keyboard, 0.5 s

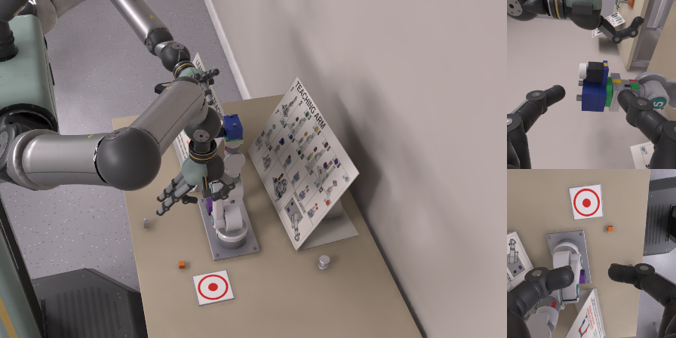R -80 1106 999, 0 100 0, -98 0 -22, 30, tips 0 -25 129, 23 102 129, 0 23 131, -23 96 135. L -77 1009 1200, 42 0 -91, 1 100 1, 52, tips 0 36 145, 23 -103 129, 0 -34 147, -23 -102 129. Base. Camera 1432, 2 71 71, 100 -3 0

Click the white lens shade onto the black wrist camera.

R> a1 f6 s4 q2 x1
